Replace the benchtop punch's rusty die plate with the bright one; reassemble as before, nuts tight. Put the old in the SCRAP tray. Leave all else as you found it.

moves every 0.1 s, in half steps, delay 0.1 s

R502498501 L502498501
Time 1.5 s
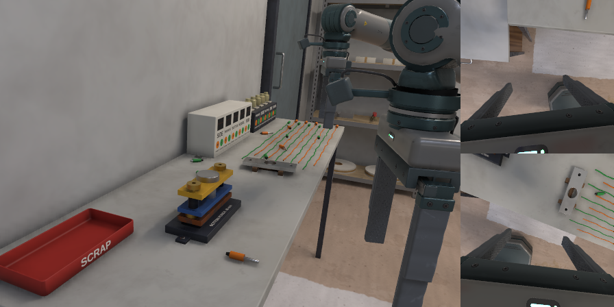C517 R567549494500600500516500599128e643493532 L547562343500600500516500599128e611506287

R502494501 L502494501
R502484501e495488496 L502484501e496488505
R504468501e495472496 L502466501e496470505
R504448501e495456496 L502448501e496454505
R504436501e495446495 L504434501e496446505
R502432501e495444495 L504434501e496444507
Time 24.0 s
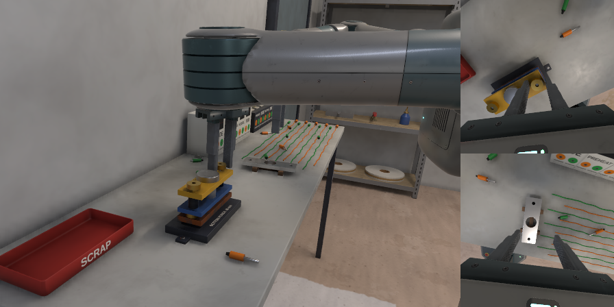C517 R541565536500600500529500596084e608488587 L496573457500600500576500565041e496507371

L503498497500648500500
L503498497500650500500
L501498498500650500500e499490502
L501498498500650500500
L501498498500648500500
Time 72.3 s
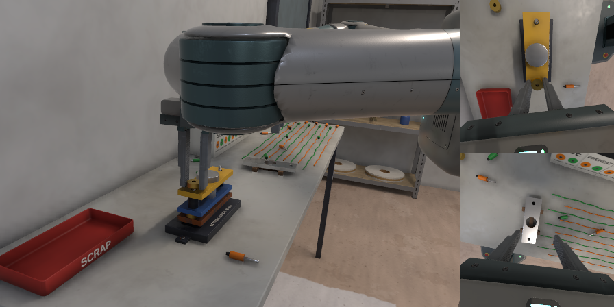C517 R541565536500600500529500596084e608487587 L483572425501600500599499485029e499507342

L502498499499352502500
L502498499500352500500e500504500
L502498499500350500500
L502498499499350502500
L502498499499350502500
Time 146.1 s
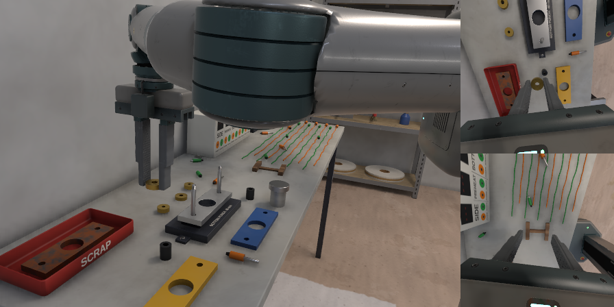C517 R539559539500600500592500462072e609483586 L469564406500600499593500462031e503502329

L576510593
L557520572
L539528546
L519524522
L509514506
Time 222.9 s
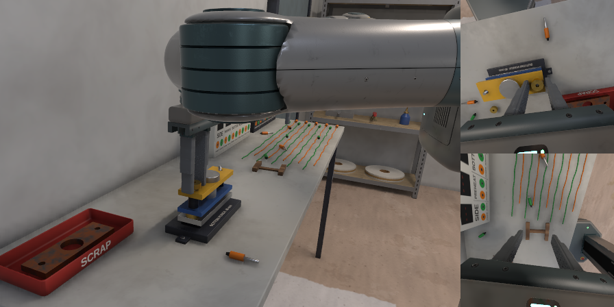C517 R539559539500600500592500462072e609481586 L483573425500600500468500405041e499505341

L502498499500350500500
L502498499500350500500
L501500496500350500500e499504502
L501500496500352500500
L501498496500352500500
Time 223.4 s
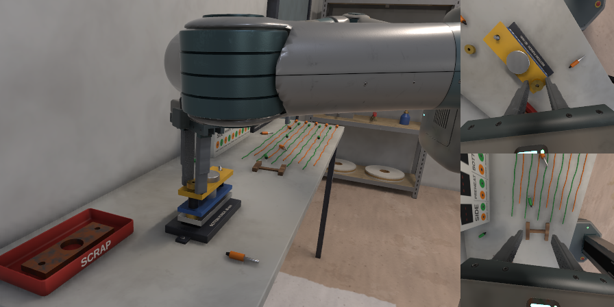C517 R539559539500600500592500462072e609481586 L483573425500600500568500427041e499506341

L502498499500352500500
L502498499500352500500
L502498499500350500500
L501498498500350500500e500508506
L502500499500350500500
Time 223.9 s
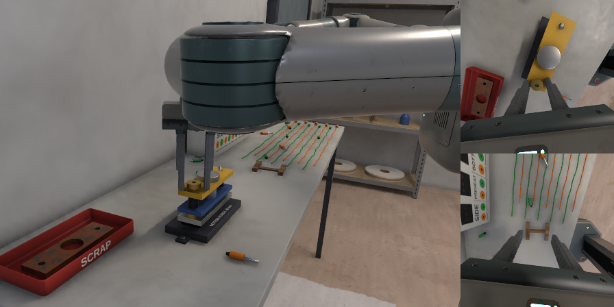C517 R539559539500600500592500462072e609481586 L483573425500600500597500524041e499507341

L501500498500352500500
L502500499500352500500e500506500
L501498498500352500500
L503498497500352500500
L503496497500350500500
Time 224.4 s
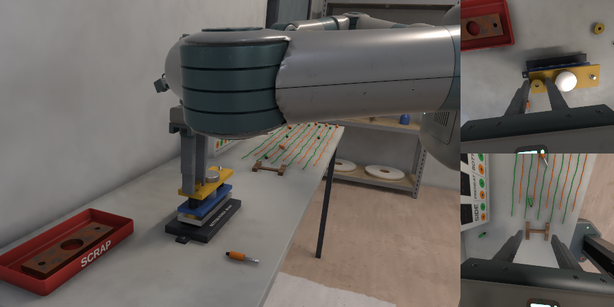C517 R539559539500600500592500462072e609481586 L483573425500600500526500597041e499509342

L503498497500350500500
L501498498500350500500e501510504
L501500498500352500500
L501498498500354500500
L502500499499364502500e500506500
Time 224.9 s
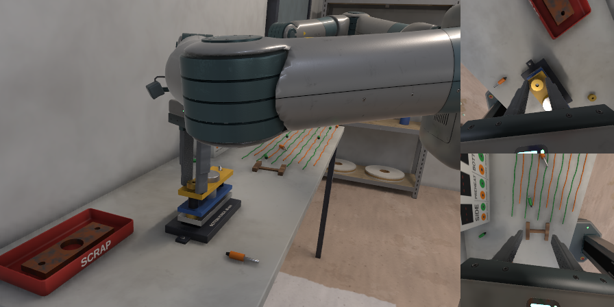C517 R539559539500600500592500462072e609480586 L483573425500600500428500569041e500511342

L502498499499438502500
L502498499502528501460
L501498498500602500500
L501498498500636500500
L501498496500646500500
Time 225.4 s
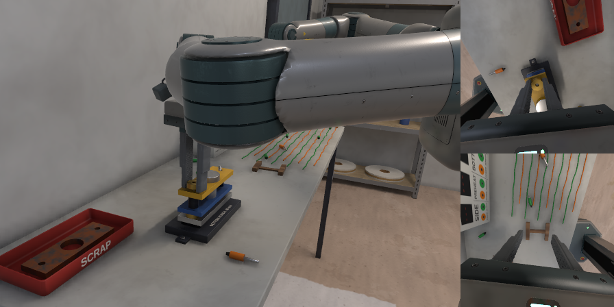C517 R539559539500600500592500462072e609481586 L483573425500600500422500563027e500511342

L501498496500648500500e498486499
L501498498500648500500
L501498498500650500500
L501498498500650500500
L501498498500650500500
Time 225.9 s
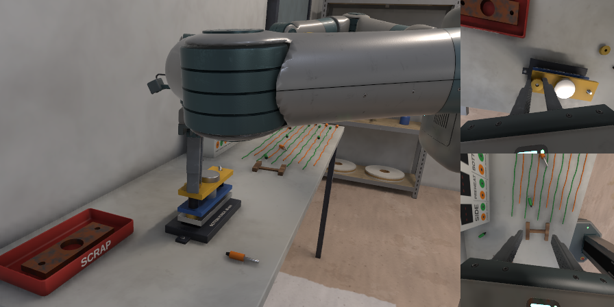C517 R539559539500600500592500462072e609481586 L483573425500600500517500598027e499509341

L501498498500648500500e499490504
L501498498500648500500
L501498498500648500500
L502498501500650500500
L502498501500650500500
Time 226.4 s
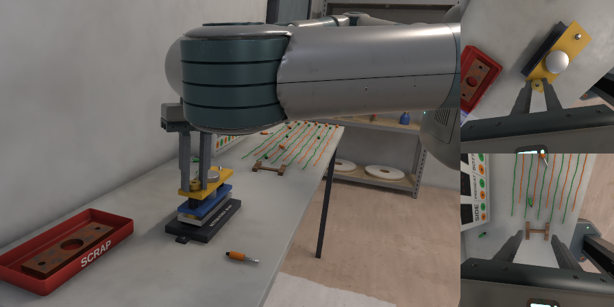C517 R539559539500600500592500462072e609481586 L483573425500600500595500533027e499507341

L502498501500650500500e498492508
L502498501500648500500
L502498501500648500500
L502498499500650500500
L504498499500650500500e498494506
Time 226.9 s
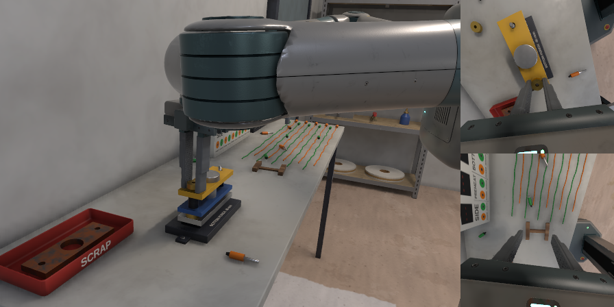C517 R539559539500600500592500462072e609480586 L483573425500600500574500433027e499506341

L504498499500650500500
L504498499500648500500
L504498499500650500500
L504498499500650500500e498494508
L504498499500650500500
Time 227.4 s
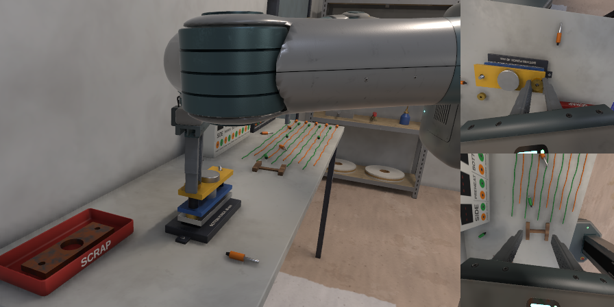C517 R539559539500600500592500462072e609480586 L483573425500600500477500403027e499505341

L505498497500648500500
L503498497500642500500
L503498497500608500500
L503498497499562502500
hold
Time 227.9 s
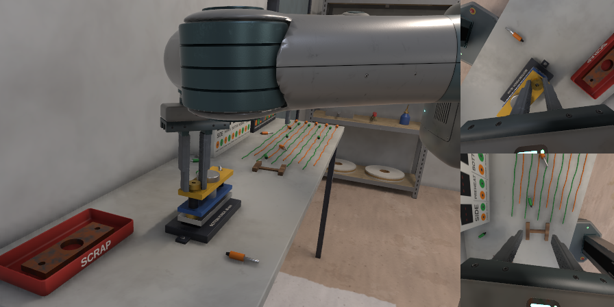C517 R539559539500600500592500462072e609480586 L483573425500600500407500463027e499504341

hold
hold
hold
L503498497500456500514
L503498497500410500500
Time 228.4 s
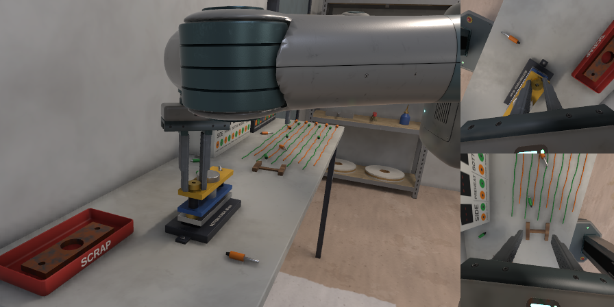C517 R539559539500600500592500462072e609480586 L483573425500600500405500468032e499504341

L501498496500374500500
L501500498499360502500
L501500498499358502500e499502502
L502500499500356500500
L502498499500356500500
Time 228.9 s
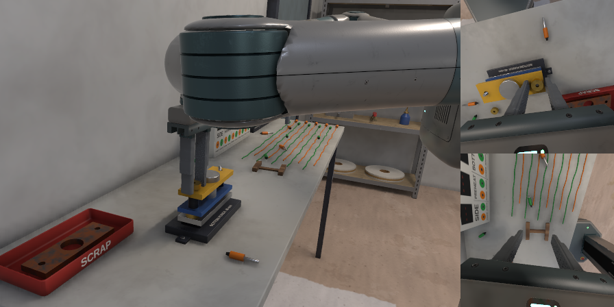C517 R539559539500600500592500462072e609480586 L483573425500600500465500406041e499506341

L502498499500356500500
L501498498500356500500
L501498498500356500500
L501498498500356500500e499504502
L502498499500356500500
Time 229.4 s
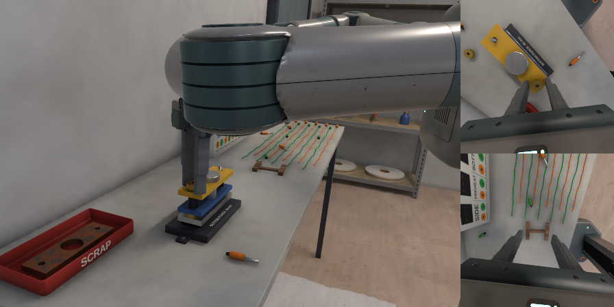C517 R539559539500600500592500462072e609480586 L483573425500600500563500422041e499508341

L502498499500356500500
L503498497500356500500
L501498496500356500500
L501500496500356500500
L502500499500354500500e501510504
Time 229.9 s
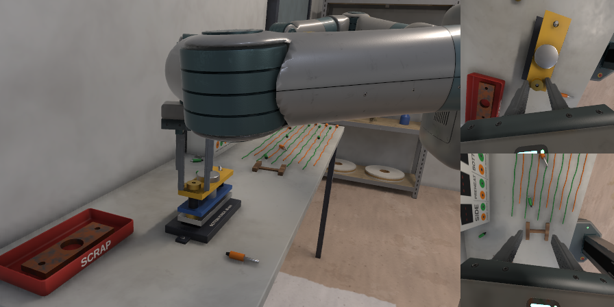C517 R539559539500600500592500462072e609480586 L483573425500600500599500514041e500509341

L502500499500354500500
L502498499500356500500
L501500498500356500500
L501498498500356500500e500512506
L501498498500358500500
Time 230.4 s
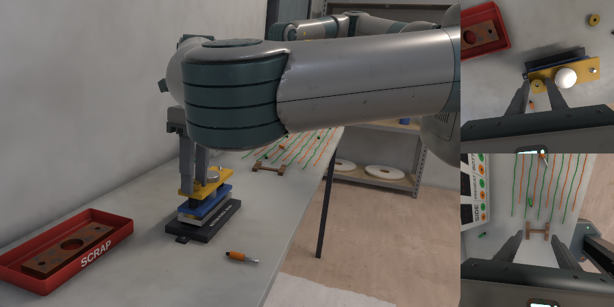C517 R539559539500600500592500462072e609480586 L483573425500600500538500592041e500512342

L501498498500380500500
L502500499500458500500
L502500499500542500460
L503498497500608500500e498488499
L503500497500634500500
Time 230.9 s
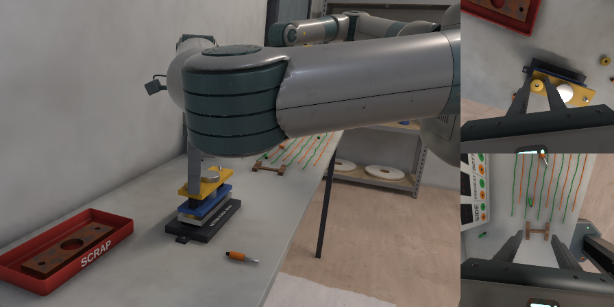C517 R539559539500600500592500462072e609480586 L483573425500600500499500600029e500513342

L502500499500644500500
L502500499500644500500
L502500499500646500500
L502500499500646500500e498486501
L503500497500646500500
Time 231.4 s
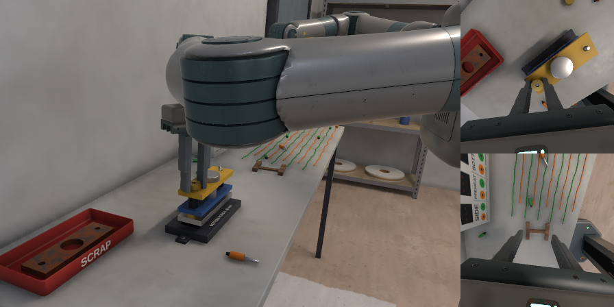C517 R539559539500600500592500462072e609480586 L483573425500600500585500553029e500511342

L503500497500644500500
L503500497500628500500
L502500499500606500500
L502500499500588500500
L502500499500578500500
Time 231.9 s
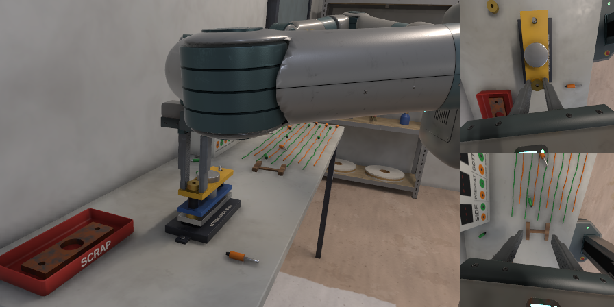C517 R539559539500600500592500462072e609480586 L483573425500600500594500465029e500509341

L502500499500574500500
L502500499500574500500e498494506
L502500499500572500500
L502500499500572500500
L502500499500572500500
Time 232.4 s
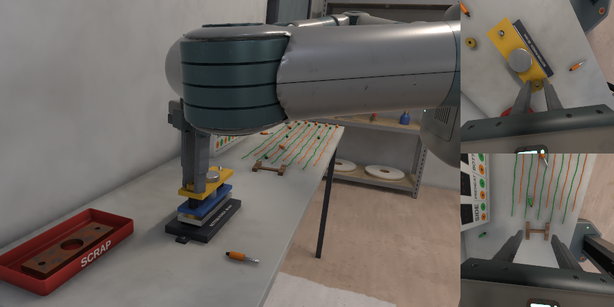C517 R539559539500600500592500462072e609480586 L483573425500600500563500422029e499508341

L502500499500574500500
L502500499500574500500
L502500499500574500500
L502500499500574500500
L502500499500574500500e498494506
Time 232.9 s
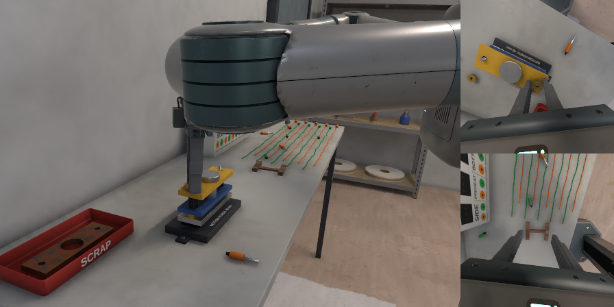C517 R539559539500600500592500462072e609480586 L483573425500600500516500401029e499507341

L502500499500574500500
L502500499500574500500
L502500499500564500500
L501500498500548500500
L501500498500536500500
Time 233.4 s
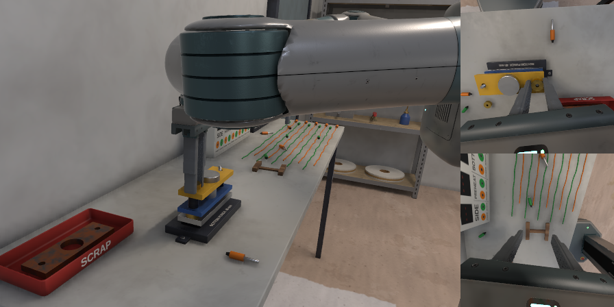C517 R539559539500600500592500462072e609480586 L483573425500600500468500405029e499506341

L501500498500528500500
L502500499500526500500
L502500499500526500500
L502500499500526500500
L502500499500526500500
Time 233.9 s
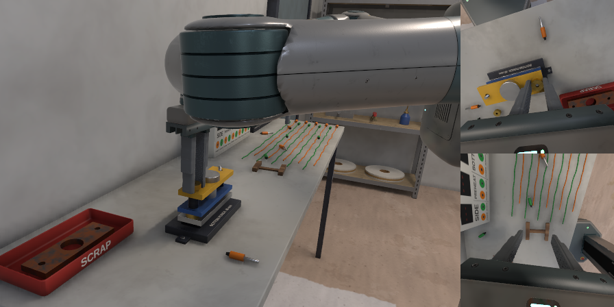C517 R539559539500600500592500462072e609480586 L483573425500600500449500414029e499506341

L501500498500524500500
L501500498500524500500
L501500498500524500500
L502500499500524500500
L502500499500534500500
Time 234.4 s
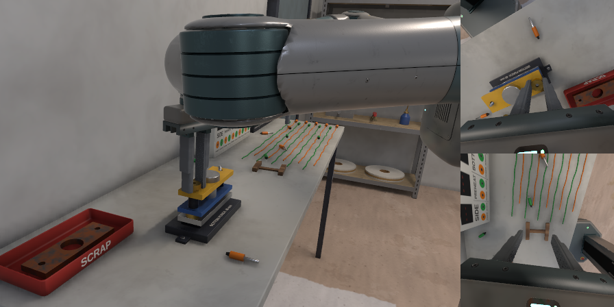C517 R539559539500600500592500462072e609480586 L483573425500600500435500424027e499506341

L502500499500552500500e498494506
L501498498500498500500
hold
hold
hold
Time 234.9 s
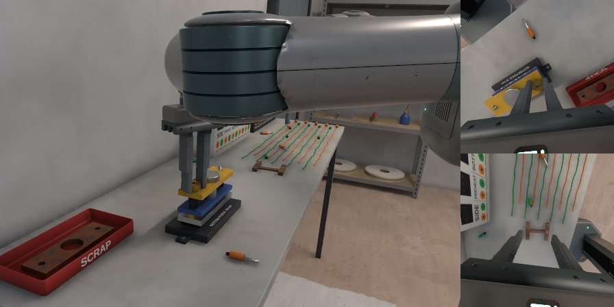C517 R539559539500600500592500462072e609479586 L483573425500600500429500429027e499505341

hold
L502498499500496500517
hold
hold
hold
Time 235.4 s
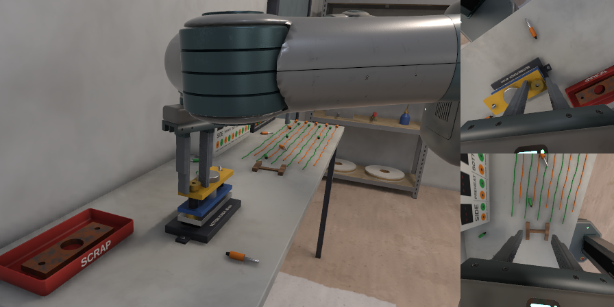C517 R539559539500600500592500462072e609479586 L483573425500600500431500427044e499505341

hold
L501480498
L500456500500496500500
L496444530502466501500
L492450566500428500503
L489468603500394500500
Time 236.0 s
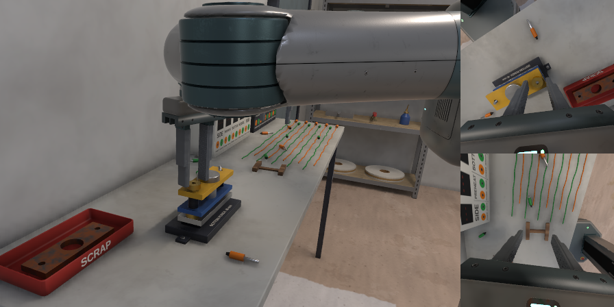C517 R539559539500600500592500462072e609479586 L483568426500600500435500424044e499503342

L485484622500374500500
L485494631499366502500
L485496631499364502505e496500636
L485498631499362502500e503496640
L483498630501362502500
